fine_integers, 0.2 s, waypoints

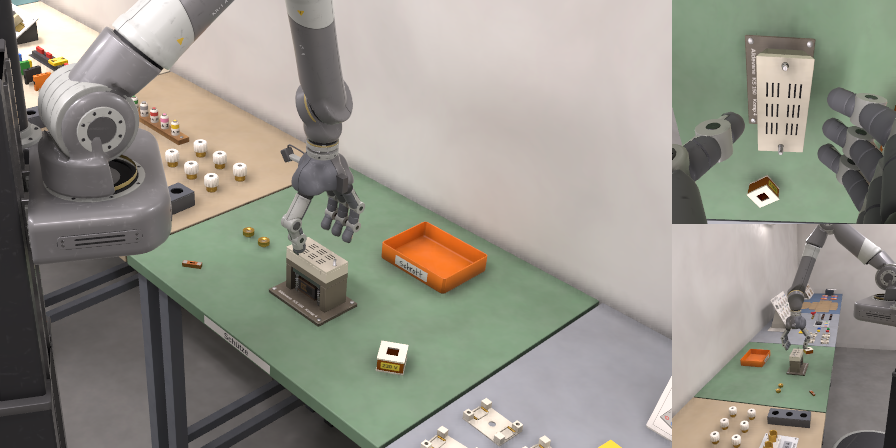R 465 209 150, 0 0 -100, 88 47 0, 73, tips 0 -49 176, 30 47 178, 0 47 178, -30 47 178. Base. Camera 62 -1297 1123, 24 82 -52, 97 -25 4
46512,20922,14969,-16098,-26936,-57,7339,0,-4930,17565,3034,4706,17813,0,4739,17825,-3034,4681,17762,0,0,0

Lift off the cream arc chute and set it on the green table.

46523,20936,14755,-16131,-26965,-68,7412,0,-4946,17573,3034,4719,17807,0,4801,17828,-3034,4719,17766,2,0,-1
